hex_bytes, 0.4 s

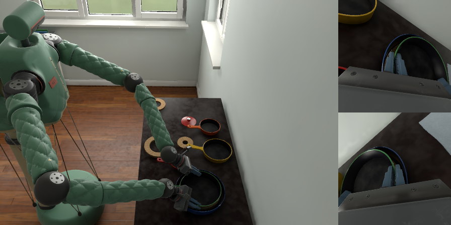R 166 1220 737, 79 61 -6, -27 25 -93, 7. L 185 1221 937, 79 61 -9, 10 -26 -96, 7. Camera 1267, 1 65 76, 100 -2 0

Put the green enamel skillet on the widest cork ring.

7FB7FE80880D8017D0D8D7F07FF8137FF7FB849D7D
